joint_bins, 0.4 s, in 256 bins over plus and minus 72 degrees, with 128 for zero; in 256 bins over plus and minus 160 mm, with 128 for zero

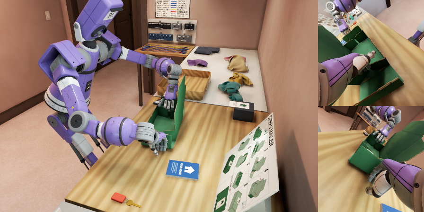R joints 68 34 -22 65 82 -88 -85, 557 -239 25, 10 11 -99, 3 99 11, 16, tips 15 31 124, 21 62 125, 4 62 125, -13 63 122. L joints 85 43 -61 95 82 -78 -42, 499 143 63, 0 23 -97, -7 97 23, 0, tips 64 -96 80, 23 -80 105, 5 -84 111, -13 -78 106. Torso joints 412. Base. Camera 843 -1032 701, -29 84 -46, 94 33 -1

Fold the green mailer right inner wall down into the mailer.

127 126 125 133 124 130 133 43 128 128 128 128 128 128 128 128 128 128 128 128 128 128 128 128 128 128 128 0 128 128 128 128 128 128 128 128 128 128 128 128 128 128 128 128
